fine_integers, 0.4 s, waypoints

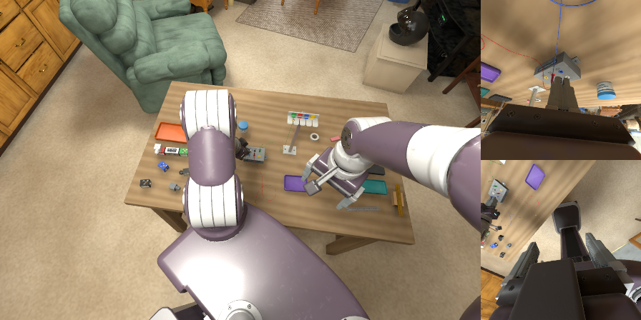R 283 51 459, 0 0 -100, 0 -100 0, 94. L 399 412 72, 53 -10 -84, 20 98 1, 4. Camera -12 48 995, 34 34 -88, 70 -71 0
28250,5096,45914,31397,13,-19,9400,39924,41206,7160,2595,25637,-584,414

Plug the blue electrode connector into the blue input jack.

28155,5114,45944,31404,12,-4,9400,39768,41078,6960,2532,25275,-698,0
